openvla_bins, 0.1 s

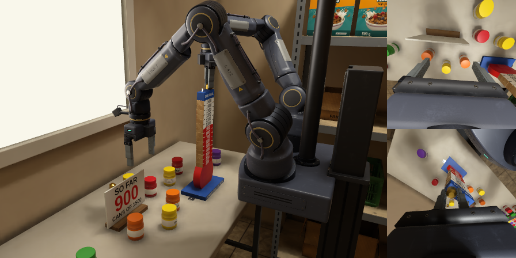R 60 -172 1209, -1 95 30, 30 29 -91, 25. L -175 92 1052, -1 95 30, 46 -26 85, 107. Base. Camera 626, 1 -95 -30

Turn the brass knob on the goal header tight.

128 128 128 127 167 140 37 128 128 128 128 128 128 248 128 128 128
